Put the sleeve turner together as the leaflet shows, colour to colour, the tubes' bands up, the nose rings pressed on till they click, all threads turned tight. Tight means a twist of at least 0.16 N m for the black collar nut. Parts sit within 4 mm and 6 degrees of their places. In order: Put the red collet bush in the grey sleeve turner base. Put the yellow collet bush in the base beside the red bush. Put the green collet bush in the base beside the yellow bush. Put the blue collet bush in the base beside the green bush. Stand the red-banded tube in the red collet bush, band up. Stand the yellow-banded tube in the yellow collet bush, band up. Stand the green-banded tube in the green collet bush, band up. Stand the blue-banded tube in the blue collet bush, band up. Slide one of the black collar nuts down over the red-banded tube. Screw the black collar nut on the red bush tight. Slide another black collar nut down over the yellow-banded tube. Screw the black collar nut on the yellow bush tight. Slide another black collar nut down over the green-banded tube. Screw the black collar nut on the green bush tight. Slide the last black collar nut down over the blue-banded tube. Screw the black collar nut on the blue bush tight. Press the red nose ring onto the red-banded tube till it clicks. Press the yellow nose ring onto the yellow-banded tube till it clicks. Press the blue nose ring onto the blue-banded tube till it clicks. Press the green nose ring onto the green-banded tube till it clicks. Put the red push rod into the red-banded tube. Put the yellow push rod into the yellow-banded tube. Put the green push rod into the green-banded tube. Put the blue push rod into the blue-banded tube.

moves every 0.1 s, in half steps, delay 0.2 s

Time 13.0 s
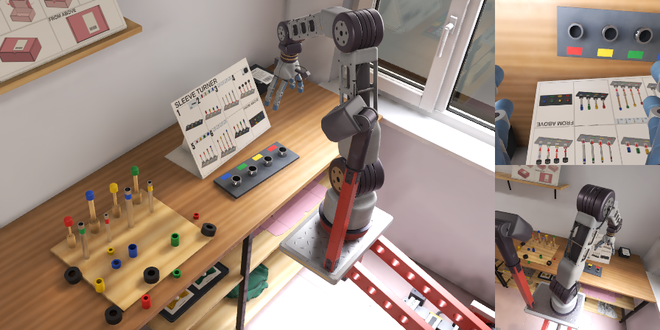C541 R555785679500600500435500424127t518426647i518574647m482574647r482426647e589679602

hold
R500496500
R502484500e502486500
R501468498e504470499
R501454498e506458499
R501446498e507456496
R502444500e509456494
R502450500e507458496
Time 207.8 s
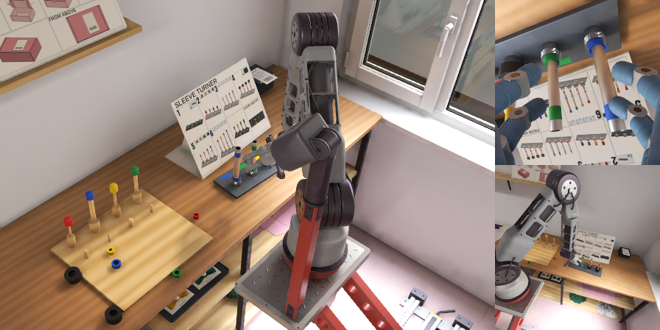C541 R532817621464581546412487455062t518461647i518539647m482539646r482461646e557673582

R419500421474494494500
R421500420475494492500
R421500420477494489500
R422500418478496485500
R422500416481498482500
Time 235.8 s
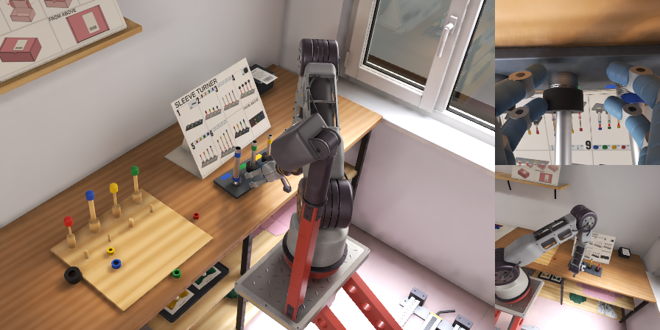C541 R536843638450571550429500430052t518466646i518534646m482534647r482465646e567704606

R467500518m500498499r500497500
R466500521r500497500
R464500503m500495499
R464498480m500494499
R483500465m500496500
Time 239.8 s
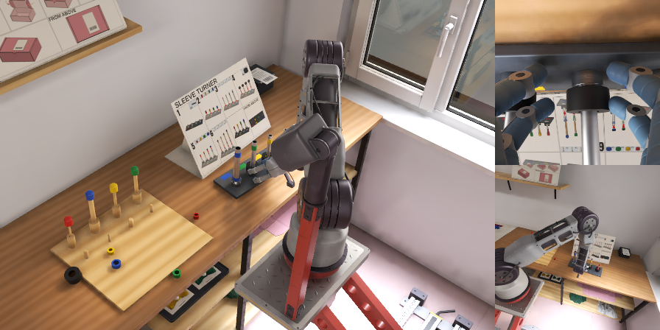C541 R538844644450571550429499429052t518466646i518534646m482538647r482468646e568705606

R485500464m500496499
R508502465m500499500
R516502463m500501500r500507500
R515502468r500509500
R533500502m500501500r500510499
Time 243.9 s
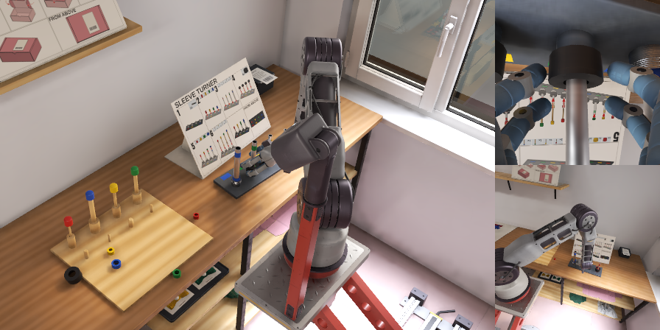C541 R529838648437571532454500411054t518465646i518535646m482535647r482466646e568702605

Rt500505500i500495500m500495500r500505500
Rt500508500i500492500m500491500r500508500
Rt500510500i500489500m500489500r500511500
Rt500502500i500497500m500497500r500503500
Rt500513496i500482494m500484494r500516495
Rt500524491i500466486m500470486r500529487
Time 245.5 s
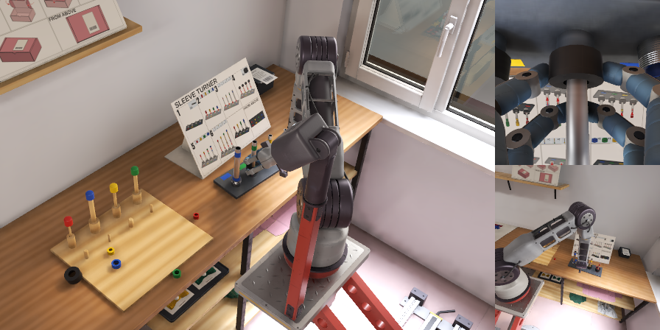C541 R530838648446571546435500424040t518471646i518527646m482505639r482495640e564701604

R500498500500540500500i500457479m500481489
R500498498500538500500
R500498498500534502500
R500498498500530502500
R500498500500520500500t501535485i500459480r500519489
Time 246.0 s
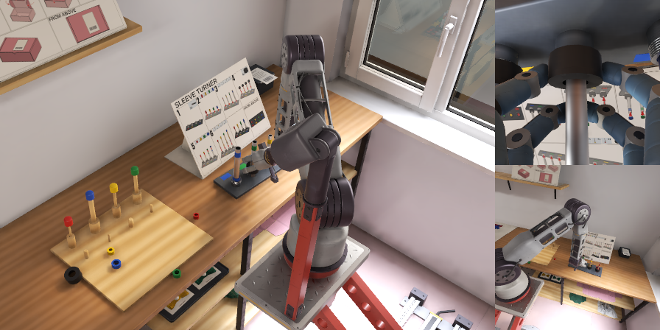C541 R530838648465571561413500450040t517471647i518526645m482505639r482495640e553699603

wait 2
Rt501527490i500468488m500486492r500514492
Rt500510498i500488498m500495498r500505498
Rt500499500i500500501m500500501r500500501
Rm500501500r500499500
R500500500i500500499
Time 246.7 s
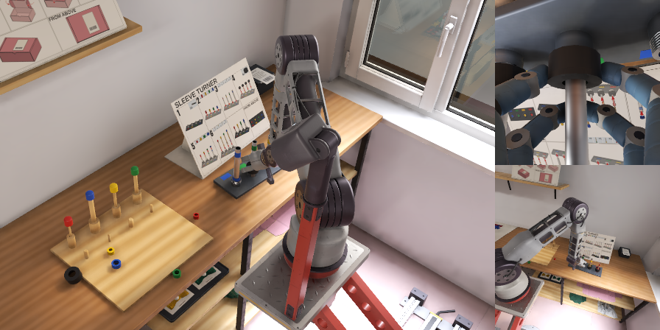C541 R530838649469571564410500456041t517469647i518526646m482506640r482494640e550699602

Rt500500499i500500499m500500499r500500499
Rt500498500i500502500m500502500r500498500
Rt501494500i500506500m500511503r500489503
Rt501491500i500512501m500522505r500478505
Rt501494500i500509501m500524505r500476505
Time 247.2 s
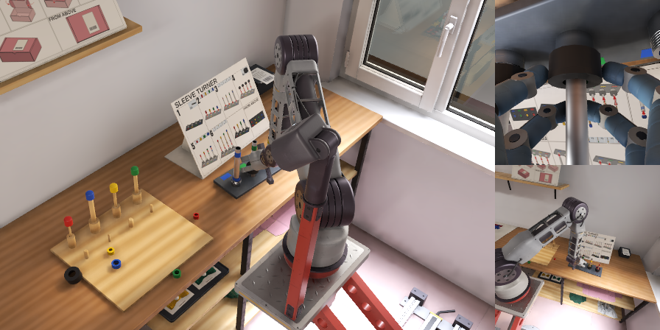C541 R530838649470571564409500458049t517466647i518530646m482510641r482490641e550699602

Rt501499500i500504501m500518504r500482503
Rt500502500i500499500m500510502r500490501
R501498498t500503500i500498500m500505501
R505486486m500503500
R512470472
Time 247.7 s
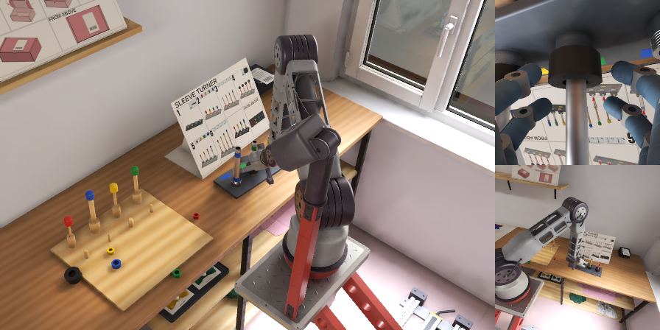C541 R530838649470571564409500458061t518461647i518538647m482534647r482466646e550699602

R520450456r500499501
R523438441502498500500
R511432425502488500500r500499500
R492438417502476500500t500499500i500501500m500502500r500498500
R472450420502468500500t500498500i500503500m500503500r500497500
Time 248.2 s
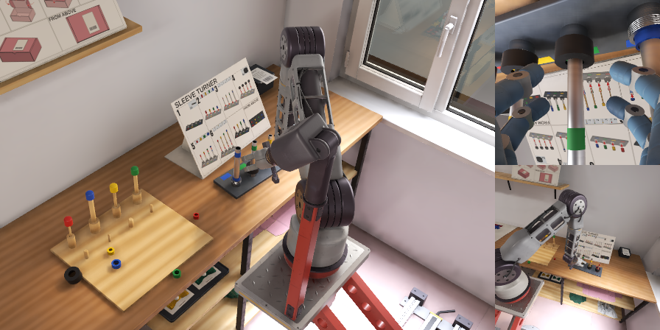C541 R534827638470570564410500457058t518463647i518537647m482536647r482464647e552690597

R457464426502462501500r500497500
R448476437503458503500i500502500
R447484443503458503500
R447492449501458504500
R448494455501458504500
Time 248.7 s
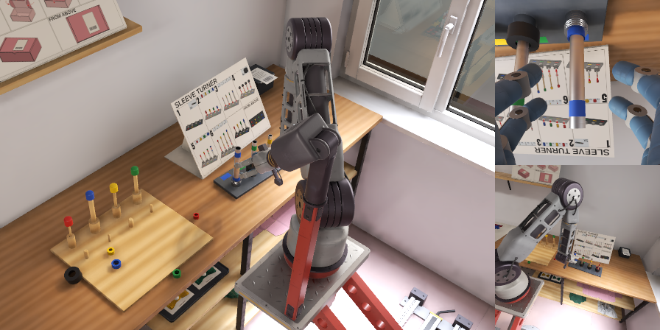C541 R525817619451569554427501432063t518461647i518539647m482539647r482461647e554679588

R449496459502458501500
R447496461502458501500
R448498463502458501500
R450498465502460500500
R452498464503460497500
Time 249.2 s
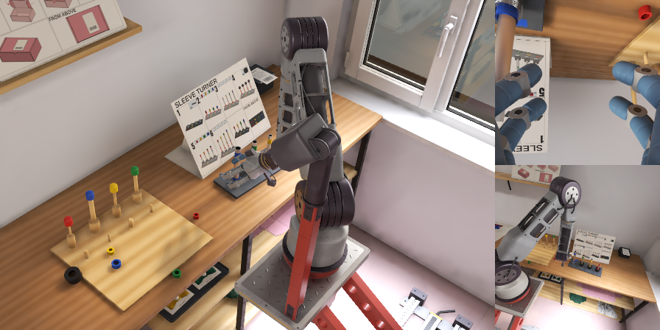C541 R511815608434567534455502411063t518461647i518539647m482539647r482461647e552679587

R453496466503460497500
R453498466503460497500
R451496467503460495500
R451496467504460493500
R450496465506460492500
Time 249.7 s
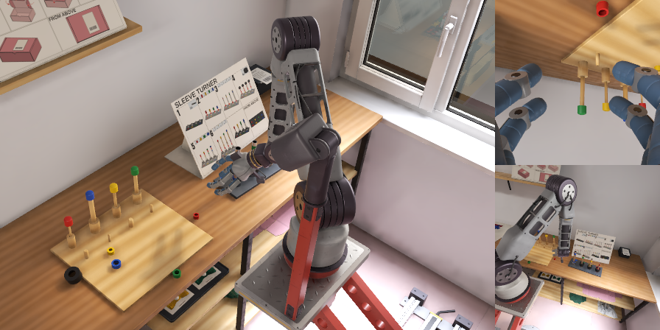C541 R498815598428568512488505401063t518461647i518539647m482539647r482461647e546678585

R448496465506460490500
R446496464506460490500
R444496462507462488500
R441496459507462488500
R435494454509462487500
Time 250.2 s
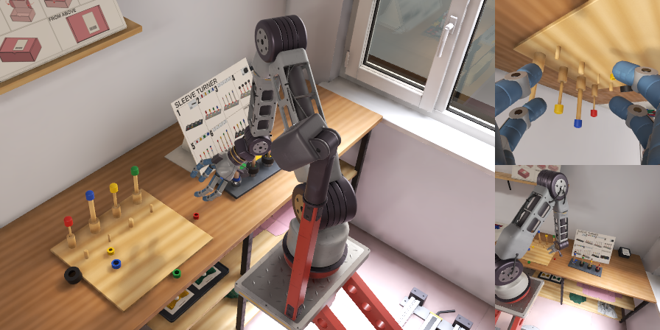C541 R485814589433573491524510403063t518461647i518539647m482539647r482461647e536675579

R431494451510464489500
R420494441508470490500
R412494435505476488500
R405494430502484491500
R405494430501492494500
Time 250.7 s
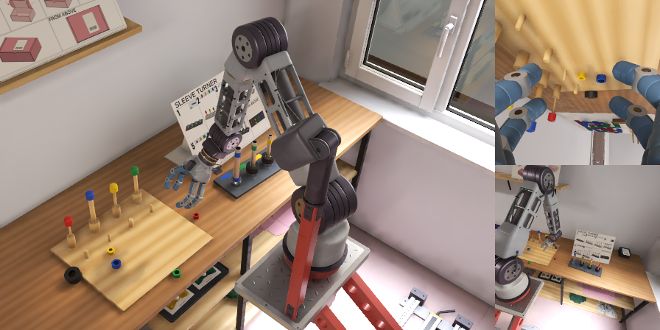C541 R468813575446581478552512416063t518461647i518539647m482539647r482461647e522672567

R407494430499498494500
R406494428501498496500
R406494428
R404496428502500500500
R405500430
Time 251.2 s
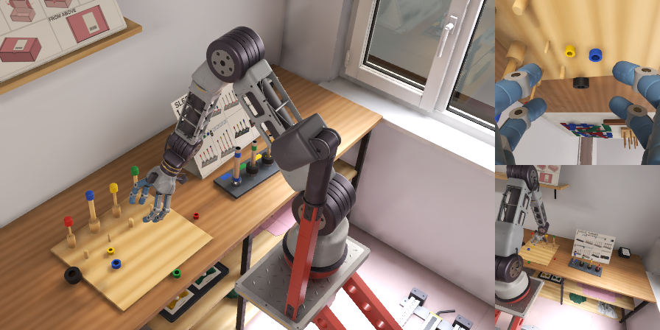C541 R444812557452584476558510419063t518461647i518539647m482539647r482461647e507672552

R407508430502500500500
R407518432
R408526434
R411542437498500500500
R418554444496500501500
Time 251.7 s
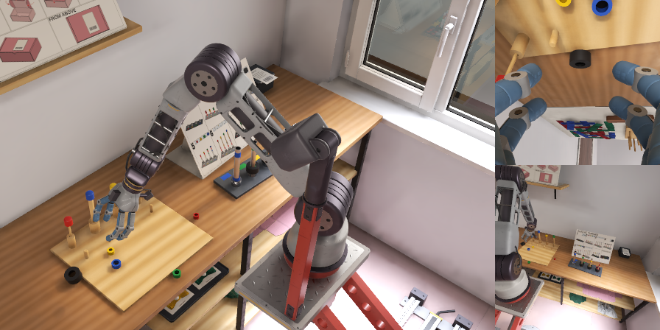C541 R420814540453585477559510420063t518461647i518539647m482539647r482461647e495677538

R430564455
R444566464496500499500
R459560475
R471550482
R481534488
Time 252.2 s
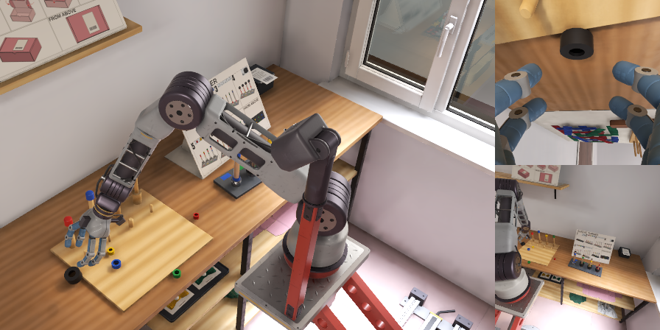C541 R402829528454585474559507419063t518461647i518539647m482539647r482461647e480693531

R486522493498498500500
R494510499
R498504500500500500500
hold
R500500500
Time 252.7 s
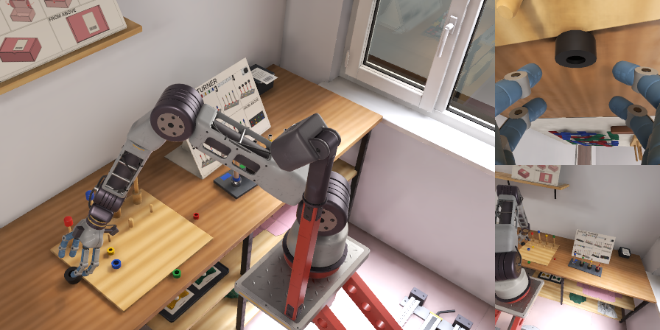C541 R399836526455585473559506420063t518461647i518539647m482539647r482461647e475701531

hold
hold
R493516498501506498500
R486530495503510497500
R482542492
R481540490t500502500i500498500m500498500r500502500
